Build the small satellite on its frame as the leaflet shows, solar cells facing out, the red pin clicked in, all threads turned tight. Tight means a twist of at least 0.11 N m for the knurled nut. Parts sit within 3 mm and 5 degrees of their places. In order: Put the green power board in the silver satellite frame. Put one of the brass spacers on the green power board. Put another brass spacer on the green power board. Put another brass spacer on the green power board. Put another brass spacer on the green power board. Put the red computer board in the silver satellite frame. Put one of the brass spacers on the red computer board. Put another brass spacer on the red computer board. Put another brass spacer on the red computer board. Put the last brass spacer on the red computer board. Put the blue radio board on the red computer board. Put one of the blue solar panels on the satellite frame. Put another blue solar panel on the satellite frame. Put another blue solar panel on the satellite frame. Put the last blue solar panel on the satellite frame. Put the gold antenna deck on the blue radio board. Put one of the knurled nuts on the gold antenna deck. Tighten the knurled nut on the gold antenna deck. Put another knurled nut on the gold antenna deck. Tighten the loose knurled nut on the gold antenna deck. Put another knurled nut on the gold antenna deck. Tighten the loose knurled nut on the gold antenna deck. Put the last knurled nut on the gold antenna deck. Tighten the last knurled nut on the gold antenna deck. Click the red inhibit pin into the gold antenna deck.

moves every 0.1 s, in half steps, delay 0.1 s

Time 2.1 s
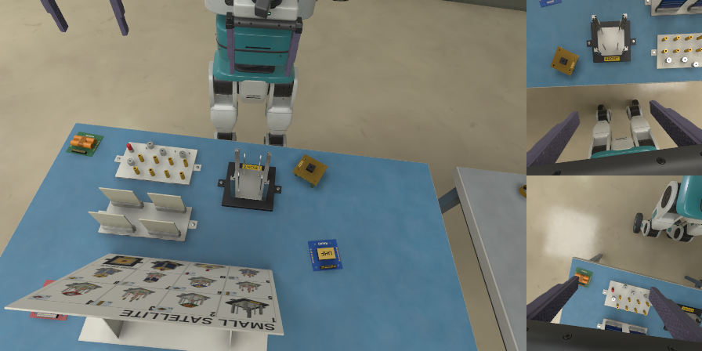C559 R408612412500600500600500502128e377568477 L507623399500600500400500498128e580561416

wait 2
R496500500500506500500
R491500501499512498500
R484502501499520498500
R478502499497528499500e496508512
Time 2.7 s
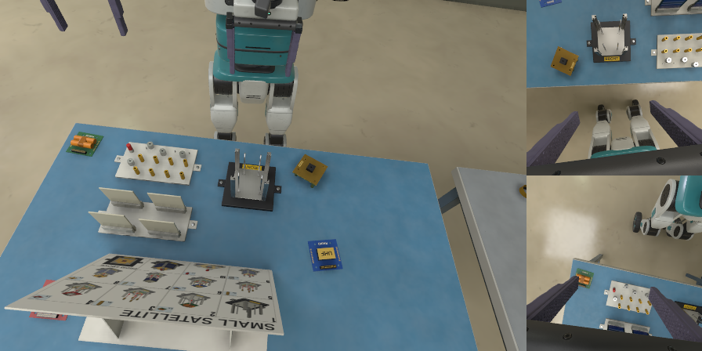C559 R406612412501600499600499496128e376569478 L507623399500600500400500498128e580561416

R472504501496538498500e496510519
R469506503498544497500
R464508504498550497500
R461510501497556495500e490526518
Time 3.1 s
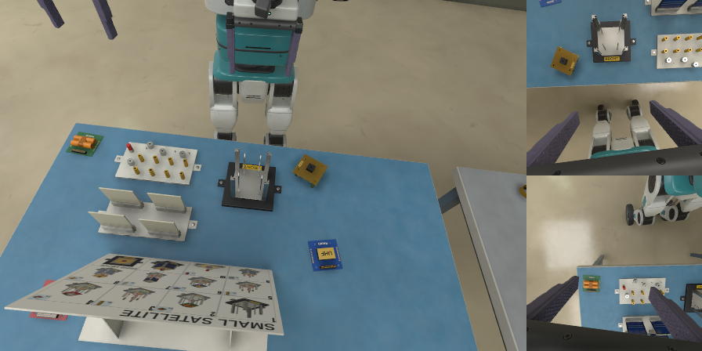C559 R400613413502600497594497466128e375573481 L507623399500600500400500498128e580561416

R459514502498562494500e491524520
R457518503500568493500e492526517
R459522502502570492500e491532515
R459524502502574492500e490536511
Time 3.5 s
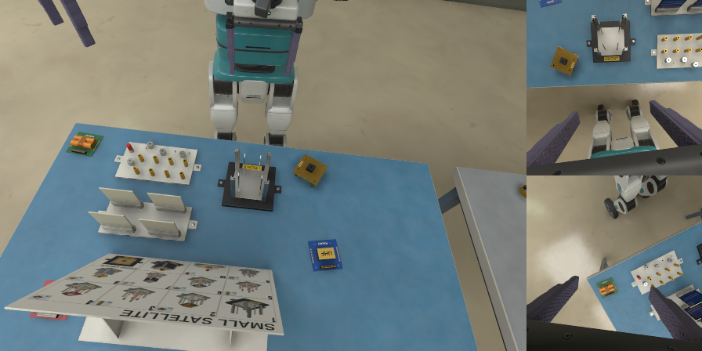C559 R391616413506600494567492426128e373580485 L507623399500600500400500498128e580561416

R461528501504576491500e491538508
R464532499505576490500e491538501
R469534496508578490500e491540501
R472534494508578490500e492538495
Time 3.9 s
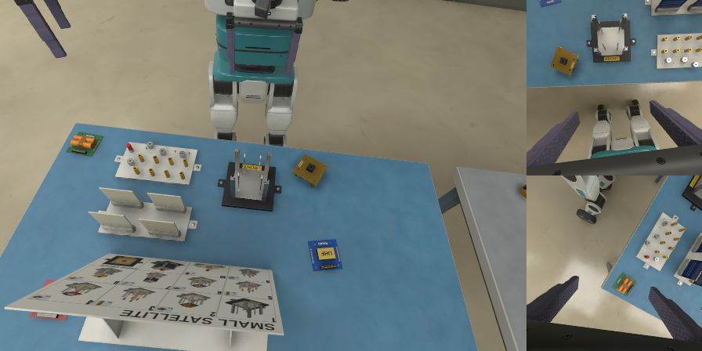C559 R383623413510599493515491402128e371588486 L507623399500600500400500498128e580561416

R476536489509576492500e493540488
R480534487510574494500e494534483
R483532485511574495500e494530480
R485530484511572495500e495526477
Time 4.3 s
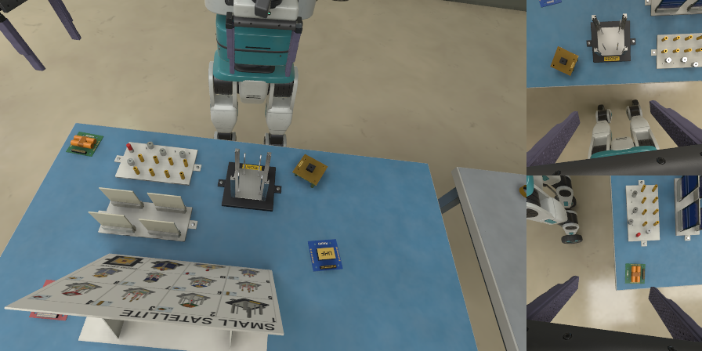C559 R378630411512599493459499409128e369596483 L507623399500600500400500498128e580561416

R487528482512570497500e494524475
R488524481512566500500e496518474
R491520478510562501500e497512476
R492516479508560502500e498508478
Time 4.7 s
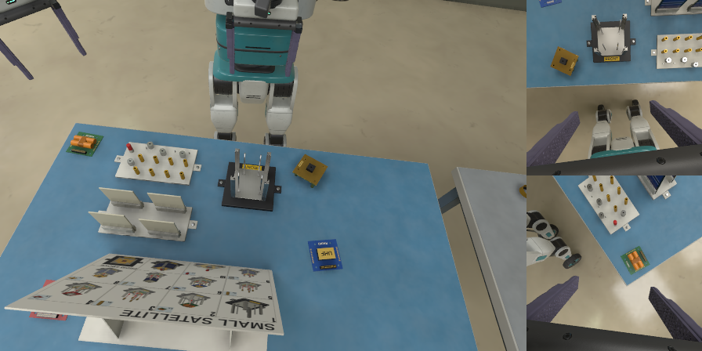C559 R375636407512599496419507442128e369600478 L507623399500600500400500498128e580561416

R491512482508556505500
R489508483509552506500
R489506483507548507500
R490504485504544507500
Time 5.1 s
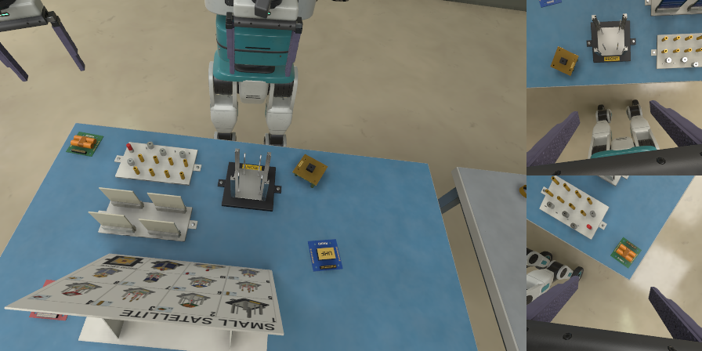C559 R373638403507600498402506480128e369601472 L507623399500600500400500498128e580561416

R493500488503538505500
R492498491503532505500e502494489
R492498491502526506500e502496489
R493500493500520504500e502498492
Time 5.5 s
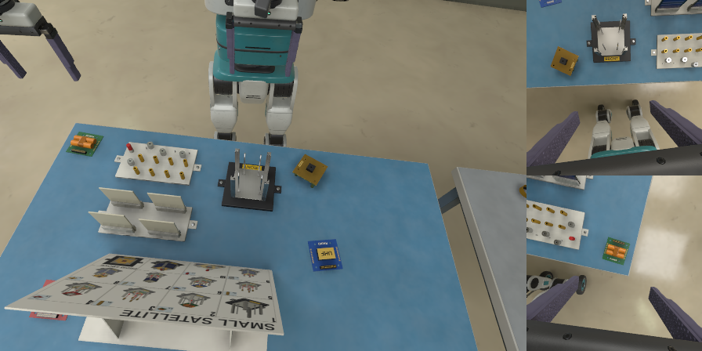C559 R371638400502600500400502508128e370600469 L507623399500600500400500498128e580561416

R495500496500514504500e500502493
R496498498501508502500e500500496
Re501500497
R500500500500500500500e500500500
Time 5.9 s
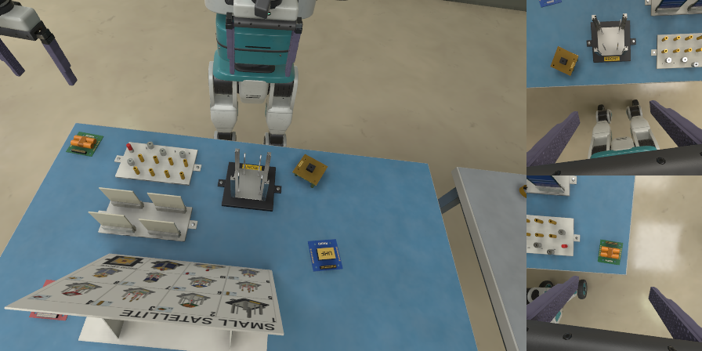C559 R370638399500600500401500517128e370600468 L507623399500600500400500498128e580561416

Re501500502
Re500500500
hold
hold
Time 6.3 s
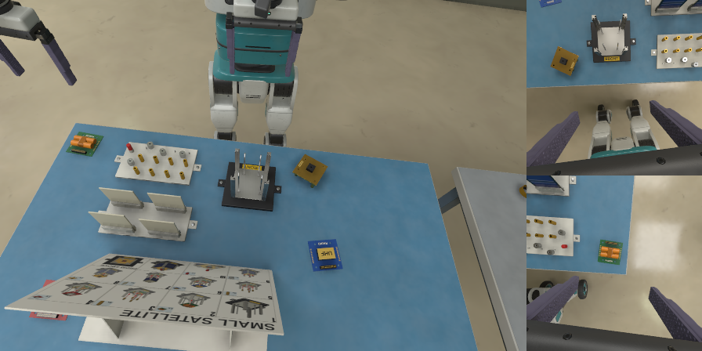C559 R370638399500600500401500517128e370600468 L507623399500600500400500498128e580561416

R502514496500500500460 L514506496
R502532492500500500460 L531516492
R505554485500500500460 L553528486
R506570480 L569536482
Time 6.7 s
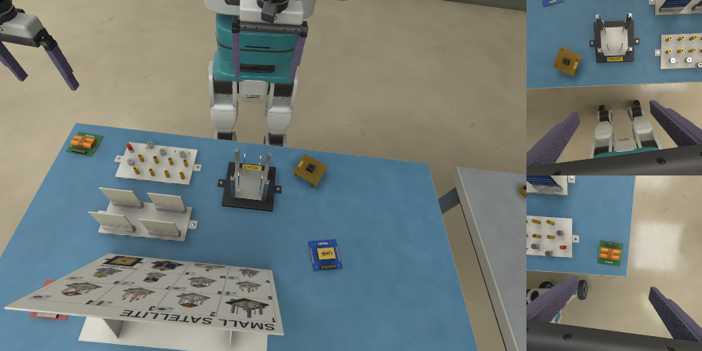C559 R371645397500600500401500517127e370601468 L513626397500600500400500498128e586563416

R507582474500500500460 L580544480
R508586471498500501476 L584546480e571528515
R506588472 L585546477e569528520
R507588474 L583544478e566530522
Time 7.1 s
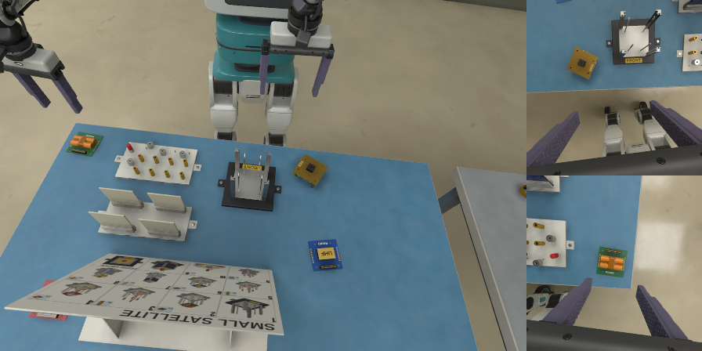C559 R372664392500600500401500517081e370603466 L531636392499600500400499498128e602570419

R507584477 L584546480
R506574480 L583546478
R503554486 L583546478
R502534492 L584546480
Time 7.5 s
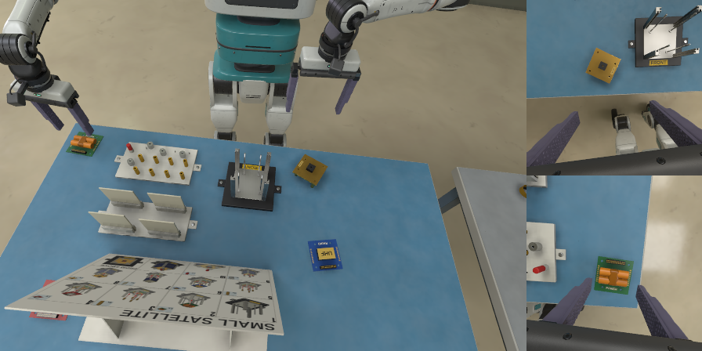C559 R374679387500600500401500517081e371606462 L550646388499600500400499498128e616578425

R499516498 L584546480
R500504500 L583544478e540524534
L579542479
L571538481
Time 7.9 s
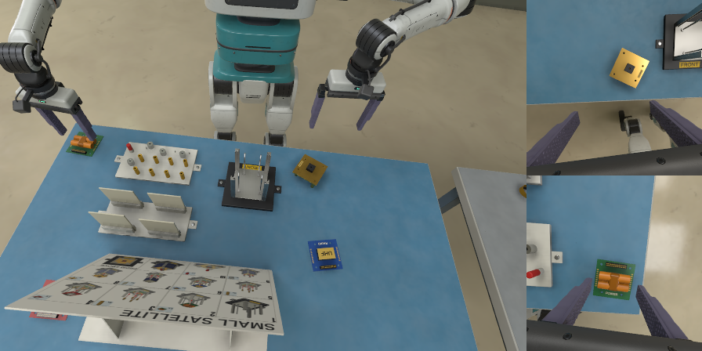C559 R374682387500600500401500517081e371607462 L568656383499600500400499498128e625584432

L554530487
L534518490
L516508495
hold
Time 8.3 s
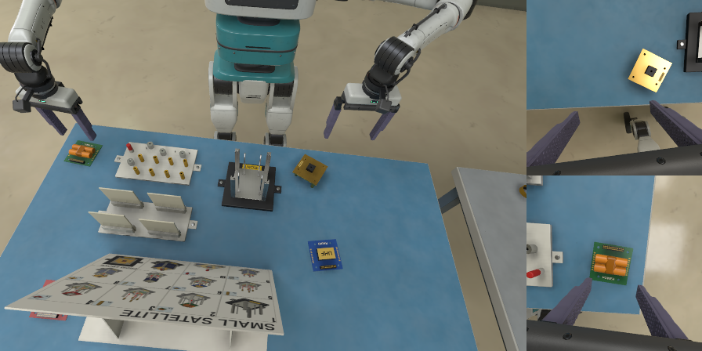C559 R374682387500600500401500517081e371607462 L576661381500600500400500498128e628588435

hold
hold
R502486489
R505476473500502500500
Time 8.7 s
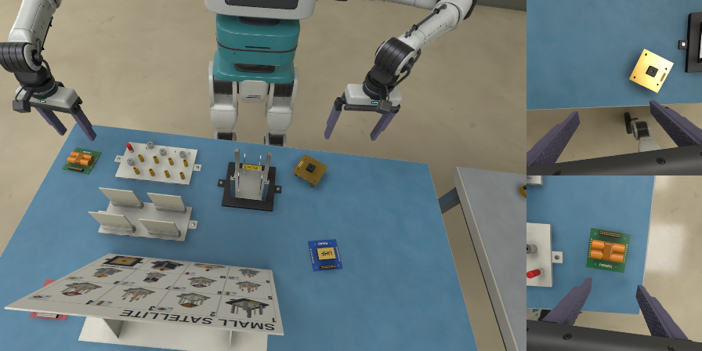C559 R374680386500600500401500517081e371607461 L576661381500600500400500498128e628588435

R511482446
R515498427500502500500
R512514440500502500500
R506524468
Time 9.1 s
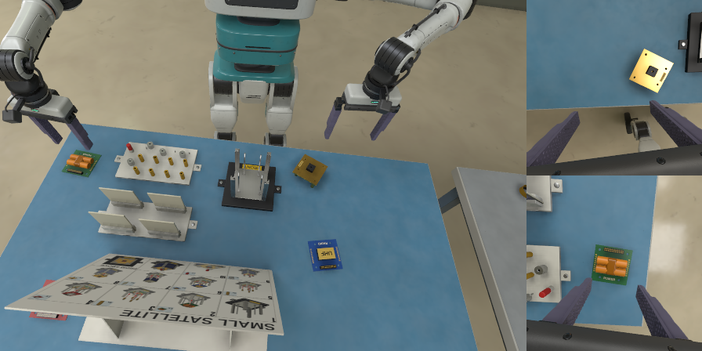C559 R376679374500600500402500518081e375611449 L576661381500600500400500498128e628588435

R500518488
hold
hold
hold
R502496492
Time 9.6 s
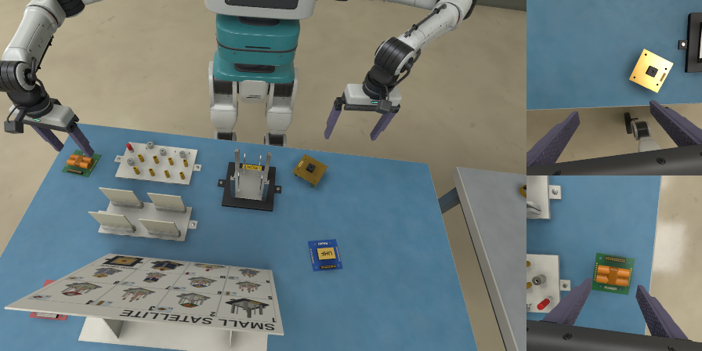C559 R376682372500600500402500519081e376612448 L576661381500600500400500498128e628588435

R504492483500502500500
R505498482
R503504486
R500504493
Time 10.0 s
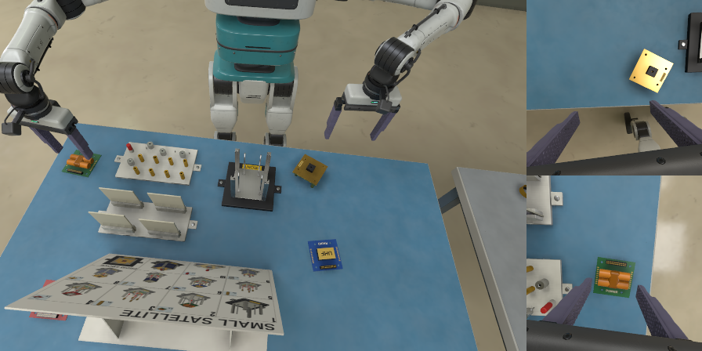C559 R377681369500600500402500519081e378612444 L576661381500600500400500498128e628588435

hold
hold
R500516500e500498500
R499530498e502502499
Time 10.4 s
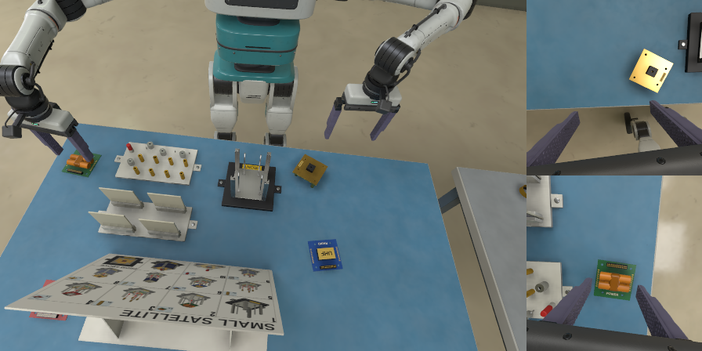C559 R377682369500600500402500519081e378612444 L576661381500600500400500498128e628588435

R499536498
R500534500
R500528500
R500520500
